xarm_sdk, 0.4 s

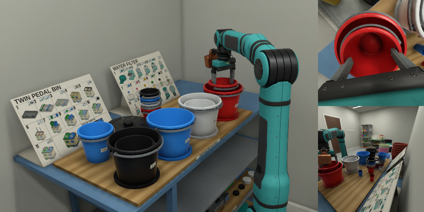R 469 -429 187, 0 0 -100, 38 92 0, 102. Camera -248 1043 722, 56 -74 -37, -80 -59 -4
arm.set_servo_cartesian([469.1, -428.5, 187.3, 179.7, -0.1, 157.4])
arm.set_gripper_position(789)

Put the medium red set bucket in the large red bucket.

arm.set_servo_cartesian([468.6, -428.6, 142.9, 179.8, 0.1, 157.4])
arm.set_gripper_position(827)
